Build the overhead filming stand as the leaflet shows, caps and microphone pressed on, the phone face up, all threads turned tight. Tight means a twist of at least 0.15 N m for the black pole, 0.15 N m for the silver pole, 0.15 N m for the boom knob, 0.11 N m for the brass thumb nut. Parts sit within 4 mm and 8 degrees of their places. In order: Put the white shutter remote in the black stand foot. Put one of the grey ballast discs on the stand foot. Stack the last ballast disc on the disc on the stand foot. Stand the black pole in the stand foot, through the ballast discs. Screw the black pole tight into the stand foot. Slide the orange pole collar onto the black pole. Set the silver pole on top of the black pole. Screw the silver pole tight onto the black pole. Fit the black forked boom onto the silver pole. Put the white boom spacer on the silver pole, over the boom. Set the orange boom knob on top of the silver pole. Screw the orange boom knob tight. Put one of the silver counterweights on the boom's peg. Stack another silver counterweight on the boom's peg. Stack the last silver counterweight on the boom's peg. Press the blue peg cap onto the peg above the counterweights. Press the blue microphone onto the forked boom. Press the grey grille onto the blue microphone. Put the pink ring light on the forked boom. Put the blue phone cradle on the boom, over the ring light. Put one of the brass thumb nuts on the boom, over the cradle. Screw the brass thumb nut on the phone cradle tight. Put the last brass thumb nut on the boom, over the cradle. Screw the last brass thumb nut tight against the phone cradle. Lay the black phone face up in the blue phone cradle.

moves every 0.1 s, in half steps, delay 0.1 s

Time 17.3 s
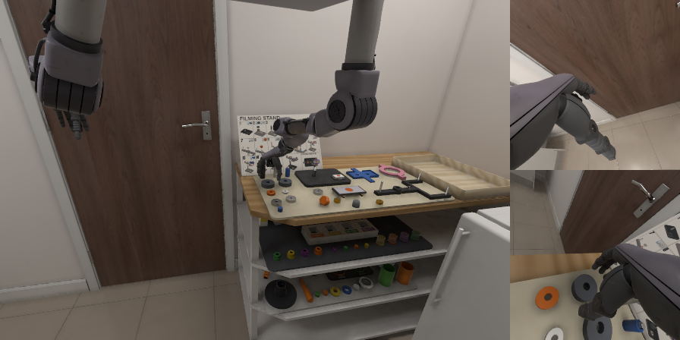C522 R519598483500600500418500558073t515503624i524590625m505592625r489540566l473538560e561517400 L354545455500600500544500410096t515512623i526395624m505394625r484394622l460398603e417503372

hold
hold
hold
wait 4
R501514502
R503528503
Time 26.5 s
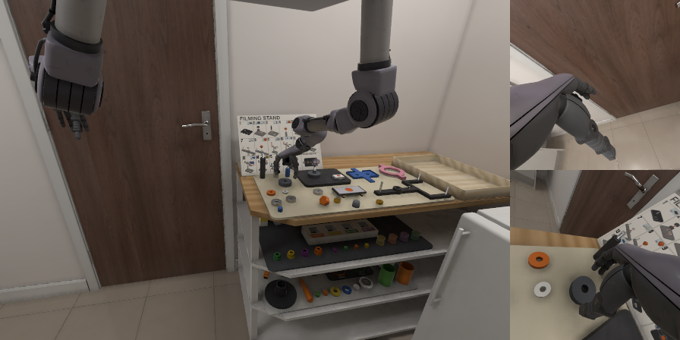C522 R538598487500600500418500557068t515505624i524588625m505589625r489540566l473537560e576516404 L354545455500600500544500410096t515512623i526395624m505394625r484394622l460398603e417503372

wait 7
Rt500498500i500503500m500502500
hold
hold
hold
R500512500
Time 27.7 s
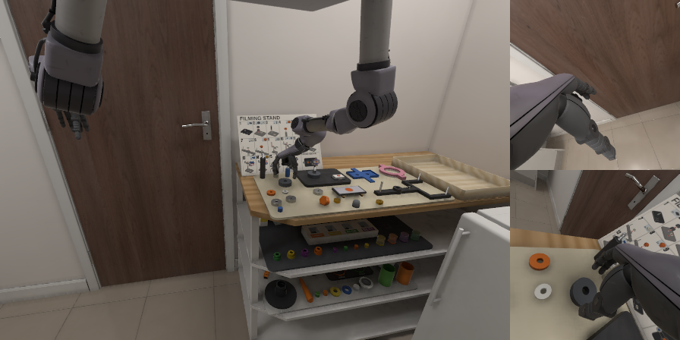C522 R538598487500600500418500557072t515503624i524590625m505590625r489540566l473537560e576516404 L354545455500600500544500410096t515512623i526395624m505394625r484394622l460398603e416503372

R502534499
R500544497
R499538498
R500524500
hold
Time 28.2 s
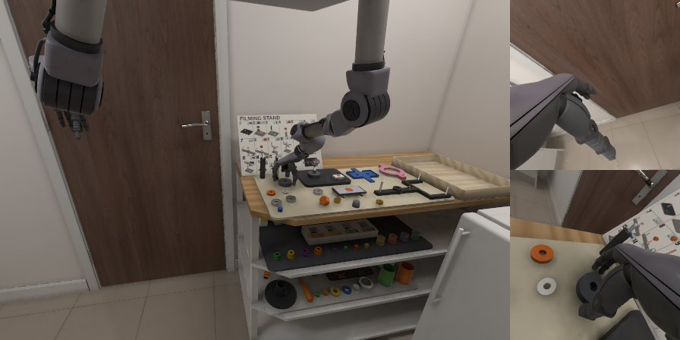C522 R538606487500600500418500557072t515503624i524591625m505590625r489540566l473537560e574516407 L354545455500600500544500410096t515512623i526395624m505394625r484394622l460398603e416503372

hold
R500500500
hold
Rt500504500i500496500m500496500
Rt500506500i499495500m500495500
Ri499495500m500495500
Rt500505500i499495500m500495500
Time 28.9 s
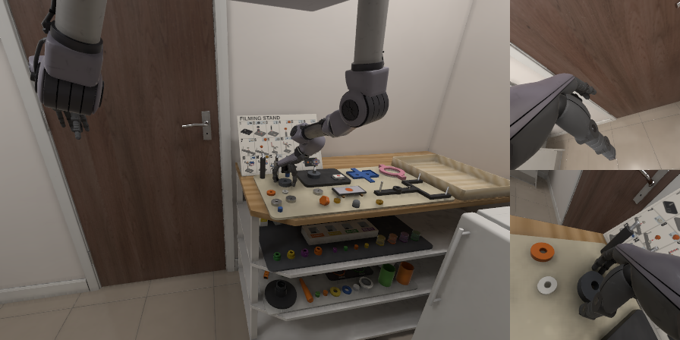C522 R538607487500600500418500557064t515507624i524587625m505587625r489540566l473537560e573516408 L354545455500600500544500410096t515512623i526395624m505394625r484394622l460398603e416503372

Rt500505500i500495500m500495500
Ri500495500m500495500
Rt500504500i500495500m500495500
Rt500499500i500495500m500495500
Ri500495500m500499500
